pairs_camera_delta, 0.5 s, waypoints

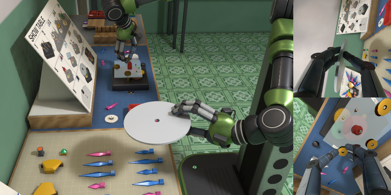R -81 -166 1227, -2 83 55, -65 41 -64, 15, tips 0 -17 145, 12 15 147, -12 15 146. L 80 39 751, -91 -36 20, -18 78 60, 0, tips 0 9 144, 12 -7 146, -12 -7 146. Base. Camera 625, 2 -83 -56

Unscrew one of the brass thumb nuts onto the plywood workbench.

R: position x=-2 y=+0 z=+0 rotation rx=+1.1 ry=-51.9 rz=-34.3 grip=-15 thumb thumb_x=+0 thumb_y=+19 thumb_z=-8 index index_x=+0 index_y=-16 index_z=-7 middle middle_x=+0 middle_y=-16 middle_z=-7 | L: position x=+0 y=+0 z=+0 rotation rx=-0.1 ry=-0.1 rz=+0.1 thumb thumb_x=+0 thumb_y=-24 thumb_z=-13 index index_x=+0 index_y=+27 index_z=-17 middle middle_x=+0 middle_y=+24 middle_z=-14 | base forward=+0 left=+0 turn_left=+0.0
